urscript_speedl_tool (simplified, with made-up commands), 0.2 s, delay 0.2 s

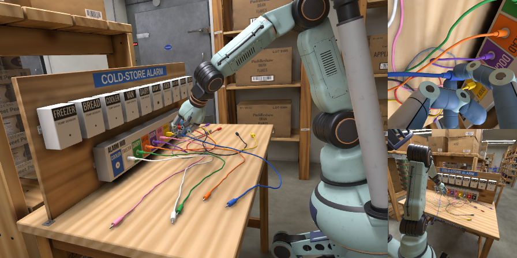R -64 258 908, -42 81 40, -61 -58 54, 18, tips 0 27 101, 11 3 142, -11 3 142. Base. Camera 371, -2 26 97, 100 8 0

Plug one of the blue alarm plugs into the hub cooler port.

speedl(in_tool([0.229, 0.010, 0.022, 0.01, 0.33, -0.45]), a=5)
rq_move(250)
set_thumb([0.000, 0.000, 0.000])
set_index([0.000, 0.000, 0.000])
set_middle([0.000, 0.000, 0.000])
set_base([0.000, 0.000, 0.00])
